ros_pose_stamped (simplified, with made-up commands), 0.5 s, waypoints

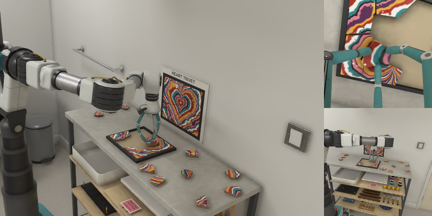R 449 -454 44, 0 0 -100, 40 92 0, 35, tips 0 -21 199, 21 12 200, -22 13 200. Base. Camera -549 -1445 792, 68 63 -38, 70 -72 6
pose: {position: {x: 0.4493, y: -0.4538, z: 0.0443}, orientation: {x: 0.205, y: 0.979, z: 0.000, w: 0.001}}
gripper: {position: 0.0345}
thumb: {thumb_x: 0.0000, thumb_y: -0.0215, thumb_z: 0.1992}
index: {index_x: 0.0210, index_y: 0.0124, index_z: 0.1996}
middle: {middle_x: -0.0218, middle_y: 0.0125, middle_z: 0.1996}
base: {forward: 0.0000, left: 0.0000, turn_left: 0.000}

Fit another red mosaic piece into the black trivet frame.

pose: {position: {x: 0.4499, y: -0.4542, z: 0.0333}, orientation: {x: 0.205, y: 0.979, z: 0.000, w: 0.001}}
gripper: {position: 0.0202}
thumb: {thumb_x: 0.0000, thumb_y: -0.0111, thumb_z: 0.1969}
index: {index_x: 0.0073, index_y: 0.0039, index_z: 0.1958}
middle: {middle_x: -0.0078, middle_y: 0.0042, middle_z: 0.1959}
base: {forward: 0.0001, left: -0.0006, turn_left: 0.000}
